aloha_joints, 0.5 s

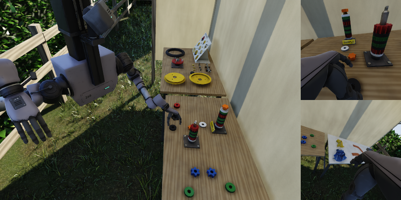R joints 50 98 125 -76 96 -145, 288 -345 1393, 0 0 -100, 100 0 0, 96, tips 15 -12 123, 26 105 124, 5 106 125, -16 106 122, -40 102 103. L joints -40 36 116 -11 -46 105, 327 435 878, 37 -27 -89, -52 -85 4, 51, tips 15 -1 124, 25 -91 126, 5 -44 74, -11 -40 66, -27 -38 60. Torso joints 541. Base. Camera 883 -375 1867, -56 55 -62, 70 71 0
[-0.691, 0.628, 2.028, -0.190, -0.799, 1.838, 0.54, 0.015, -0.001, 0.124, 0.025, -0.091, 0.126, 0.005, -0.044, 0.074, -0.011, -0.040, 0.066, -0.027, -0.038, 0.060, 0.876, 1.706, 2.187, -1.328, 1.681, -2.527, 1.00, 0.015, -0.012, 0.123, 0.026, 0.105, 0.124, 0.005, 0.106, 0.125, -0.016, 0.106, 0.122, -0.040, 0.102, 0.103, 0.541, 0.000, 0.000, 0.000]

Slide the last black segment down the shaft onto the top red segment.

[-0.728, 0.626, 2.005, -0.233, -0.754, 1.883, 0.54, 0.015, -0.001, 0.124, 0.025, -0.091, 0.126, 0.005, -0.044, 0.074, -0.011, -0.040, 0.066, -0.027, -0.038, 0.059, 0.876, 1.706, 2.187, -1.328, 1.681, -2.527, 1.00, 0.015, -0.012, 0.123, 0.026, 0.105, 0.124, 0.005, 0.106, 0.125, -0.016, 0.106, 0.122, -0.040, 0.102, 0.103, 0.541, 0.000, 0.000, 0.000]
